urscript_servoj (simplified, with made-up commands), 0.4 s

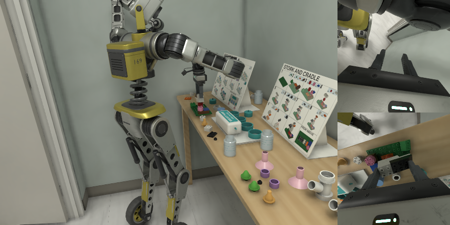R joints 58 32 -78 115 -116 96 -64, 350 -85 109, 0 0 -100, 60 80 0, 78. L joints 159 27 -136 138 -25 87 -116, 156 204 352, -49 38 -78, 9 92 39, 46. Torso joints 455. Base. Camera -742 -1012 552, 62 69 -36, 72 -69 -9
right: servoj([1.0205, 0.5617, -1.3563, 2.0121, -2.0279, 1.6741, -1.1178])
right: rq_move(74)
left: servoj([2.7718, 0.4643, -2.3706, 2.4145, -0.4299, 1.5213, -2.0274])
left: rq_move(149)
set_torso([0.455])
set_base([0.000, 0.000, 0.0000])

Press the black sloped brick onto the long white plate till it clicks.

right: servoj([1.0273, 0.5563, -1.3533, 2.0113, -2.0202, 1.6823, -1.1152])
right: rq_move(78)
left: servoj([2.7710, 0.4641, -2.3710, 2.4152, -0.4310, 1.5196, -2.0271])
set_base([0.000, 0.000, -0.0002])
